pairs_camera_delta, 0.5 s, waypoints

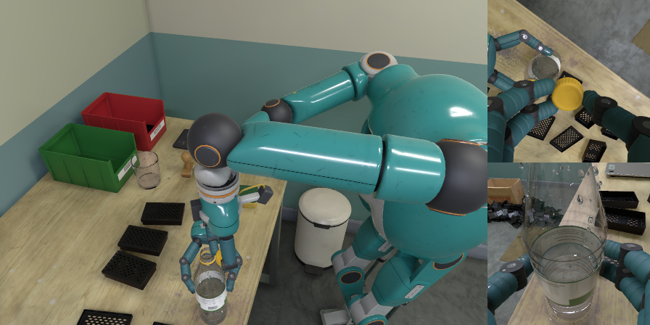R -69 251 769, 2 89 -45, -100 1 -2, 58, tips 0 -39 145, 12 36 146, -12 35 147. L -34 155 627, 1 78 63, 28 60 -75, 22, tips 0 20 145, 12 -20 146, -12 -17 146. Camera 778, -1 -78 -63

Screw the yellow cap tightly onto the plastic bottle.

R: position x=+0 y=+0 z=+0 grip=-19 thumb thumb_x=+0 thumb_y=+16 thumb_z=-3 index index_x=+0 index_y=-13 index_z=-2 middle middle_x=+0 middle_y=-14 middle_z=-3 | L: position x=-37 y=-18 z=+38 rotation rx=+0.0 ry=+0.1 rz=+0.6 grip=-14 thumb thumb_x=+0 thumb_y=-13 thumb_z=-4 index index_x=+0 index_y=+9 index_z=-3 middle middle_x=+0 middle_y=+11 middle_z=-4
